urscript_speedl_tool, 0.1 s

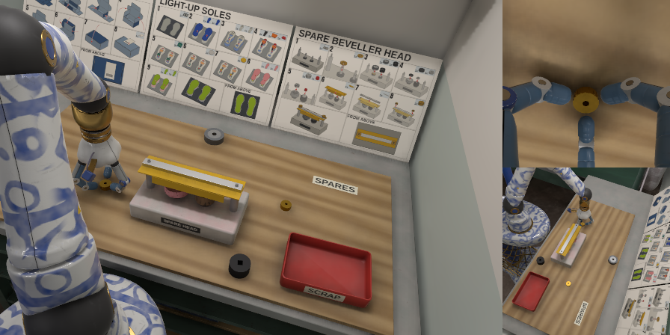R -257 701 657, 0 100 0, -89 0 46, 34, tips 0 -25 132, 22 12 133, -21 12 132. Base. Camera 721, 9 67 73, 99 -13 0

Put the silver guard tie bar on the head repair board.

speedl(in_tool([-0.001, -0.011, -0.119, 0.00, -0.01, 0.17]), a=5)
rq_move(181)
set_thumb([0.000, -0.011, 0.000])
set_index([0.000, 0.000, 0.000])
set_middle([-0.011, 0.006, 0.001])
set_base([0.000, 0.000, 0.00])
